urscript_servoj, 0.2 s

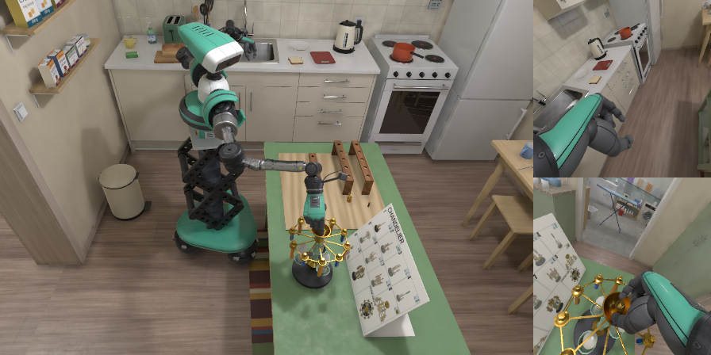R joints 113 102 -93 67 44 -83 84, 250 -852 284, 20 -14 -97, -46 -89 3, 17, tips 15 25 124, 16 69 126, 7 46 65, -10 41 58, -22 41 52. L joints 122 113 -78 134 88 -90 54, 327 404 380, 13 -23 -97, -87 -50 0, 16, tips 15 -25 124, 15 -69 126, 6 -43 74, -10 -40 66, -22 -39 59. Torso joints 289. Base. Camera -218 -1558 1278, 24 69 -68, 95 -29 4
servoj([1.9773, 1.7809, -1.6198, 1.1706, 0.7638, -1.4557, 1.4593]) # right
rq_move(209) # right
set_thumb([0.015, 0.025, 0.124]) # right
set_index([0.016, 0.069, 0.126]) # right
set_middle([0.007, 0.046, 0.065]) # right
set_ring([-0.010, 0.041, 0.058]) # right
set_little([-0.022, 0.041, 0.052]) # right
servoj([2.1237, 1.9788, -1.3621, 2.3450, 1.5283, -1.5706, 0.9455]) # left
rq_move(213) # left
set_thumb([0.015, -0.025, 0.124]) # left
set_index([0.015, -0.069, 0.126]) # left
set_middle([0.006, -0.043, 0.074]) # left
set_ring([-0.010, -0.040, 0.066]) # left
set_little([-0.022, -0.039, 0.059]) # left
set_torso([0.289])
set_base([0.000, 0.000, 0.0000])

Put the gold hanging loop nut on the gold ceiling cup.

servoj([1.9775, 1.7824, -1.6186, 1.1734, 0.7631, -1.4575, 1.4592]) # right
rq_move(207) # right
set_thumb([0.015, 0.024, 0.124]) # right
set_index([0.016, 0.070, 0.126]) # right
set_middle([0.006, 0.045, 0.071]) # right
set_ring([-0.010, 0.041, 0.064]) # right
set_little([-0.021, 0.040, 0.056]) # right
rq_move(212) # left
set_index([0.015, -0.069, 0.125]) # left
set_middle([0.006, -0.043, 0.075]) # left
set_little([-0.021, -0.040, 0.059]) # left
